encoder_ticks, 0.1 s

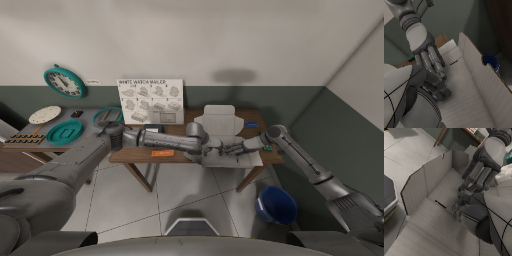R joints 14 46 -19 100 82 -79 -65, 514 -314 791, 1 3 -100, 4 100 3, 37, tips 30 104 101, 29 155 104, 8 161 115, -19 156 105. L joints 59 25 -87 101 50 -40 14, 508 -124 818, 1 -1 -100, -14 99 -1, 70, tips 12 -7 134, 25 -94 135, 7 -94 136, -11 -94 131. Torso joints 782. Base. Head 0 49. Camera 131 0 1478, 66 0 -75, 0 -100 0
2208,2566,1834,3191,2984,1153,1313,37,30,104,101,29,155,104,8,161,115,-19,156,105,2722,2327,1063,3192,2619,1589,2211,70,12,-7,134,25,-94,135,7,-94,136,-11,-94,131,782,0,0,2048,2048,2602

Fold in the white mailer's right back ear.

2221,2600,1839,3191,2989,1125,1317,26,30,105,101,29,154,105,13,138,132,-19,157,106,2714,2328,1060,3184,2619,1600,2204,55,12,-11,135,25,-93,135,7,-94,136,-12,-95,131,781,0,0,2048,2048,2602
